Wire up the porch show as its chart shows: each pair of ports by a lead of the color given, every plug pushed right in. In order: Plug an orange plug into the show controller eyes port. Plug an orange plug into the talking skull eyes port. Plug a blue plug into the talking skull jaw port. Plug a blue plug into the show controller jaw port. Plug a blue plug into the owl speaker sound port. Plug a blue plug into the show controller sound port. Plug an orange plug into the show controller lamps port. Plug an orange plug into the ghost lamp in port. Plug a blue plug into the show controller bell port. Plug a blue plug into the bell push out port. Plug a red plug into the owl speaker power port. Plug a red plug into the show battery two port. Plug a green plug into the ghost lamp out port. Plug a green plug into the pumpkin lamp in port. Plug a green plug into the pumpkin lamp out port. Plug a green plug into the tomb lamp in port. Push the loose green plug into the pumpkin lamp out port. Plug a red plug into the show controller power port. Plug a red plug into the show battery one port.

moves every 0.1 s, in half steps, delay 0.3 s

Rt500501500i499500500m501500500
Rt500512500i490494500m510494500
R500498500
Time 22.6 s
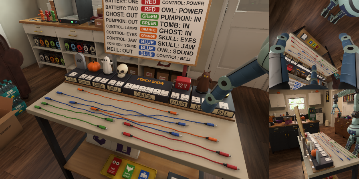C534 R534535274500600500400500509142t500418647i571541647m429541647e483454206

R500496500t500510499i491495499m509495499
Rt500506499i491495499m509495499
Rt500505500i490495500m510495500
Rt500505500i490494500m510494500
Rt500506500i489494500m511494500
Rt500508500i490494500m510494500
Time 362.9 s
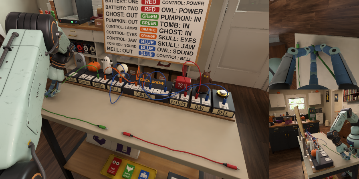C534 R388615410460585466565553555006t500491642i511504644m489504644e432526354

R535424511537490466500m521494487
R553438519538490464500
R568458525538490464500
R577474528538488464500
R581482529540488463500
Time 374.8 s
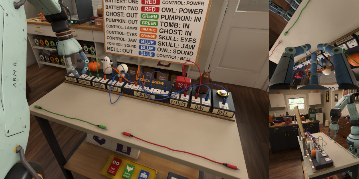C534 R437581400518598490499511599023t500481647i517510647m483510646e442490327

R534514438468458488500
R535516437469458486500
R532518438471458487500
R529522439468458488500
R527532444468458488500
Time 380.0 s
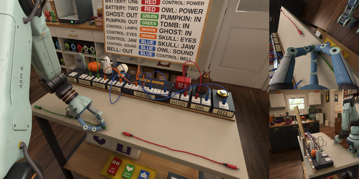C534 R465617358569567473438575524005t500491642i511504644m490503644e437499336

R500506500t500509496i487494493m513494493
R500508500t500513493i482491488m518491488
R500506500t500506496i485494491m515494491
R500506500t500508495i481493488m519493488
hold
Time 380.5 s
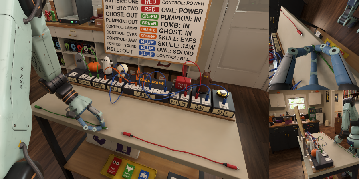C534 R465617358570567473438575524004t500492643i511503644m490503644e437500337

Ri481495489m519495489
Rt500509495
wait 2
R496486505
R491466511504502502500
R488448517515510505500i481494488m519494488
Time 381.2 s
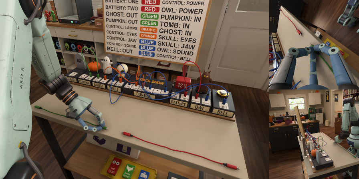C534 R464618358570566473438575524002t500493642i510501643m490501643e437500337

R486436518528522510500t500507496
R484432521536528512500
R482436525538530512500
R476444531538530512500
R470452537540530513500
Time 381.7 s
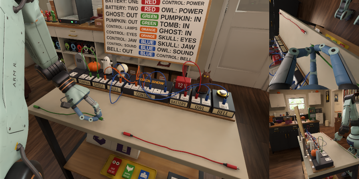C534 R461606362563574476438567542001t500494641i510502644m490502644e439492329

R465466546540530513500
R460478550538530512500
R460486552538530512500
R457490553540530513500
R457494553540530513500
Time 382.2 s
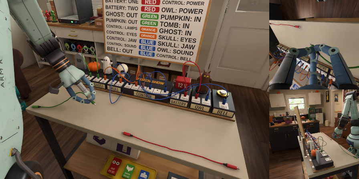C534 R453594373549587491450537578001t500494642i510502644m490502644e443483316

R458496551540530513500
R458494551540530513500
R458494551540530513500
R457496553540528513500
R455496552540528513500
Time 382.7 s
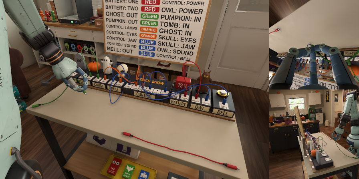C534 R441592388539591512474499597001t500494642i510502644m490502643e442483316

R456496551540530513500i481495488
R456494551540530513500
R457494553543530512500
R457496553543530512500
R455498552542530514500
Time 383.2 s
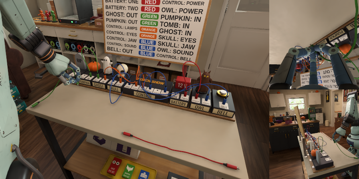C534 R429590403536587535504461592001t500494642i510502644m490502644e438485318

R456498555540528513500
R464504561535526511500
R476512568531522509500
R495524570520512504500t500509496i480493488m520492488
R512530567
